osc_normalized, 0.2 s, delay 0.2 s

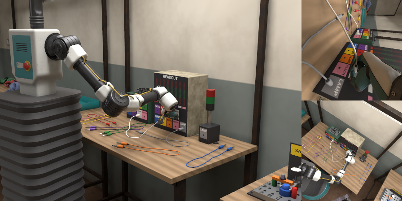R 539 -430 942, 77 -19 -60, 24 97 0, 0, tips 14 40 105, 20 47 107, 7 45 62, -10 43 56, -22 42 51. Base. Camera -1026 -1400 1435, 79 58 -21, 59 -81 0

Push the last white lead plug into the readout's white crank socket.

[0.012, -0.003, 0.007, 0.000, 0.000, 0.000, 1.00, 0.000, 0.000, 0.000, 0.006, -0.008, -0.004, 0.000, 0.000, 0.000, 0.000, 0.000, 0.000, 0.000, 0.000, 0.000, 0.000, 0.000, 0.000]
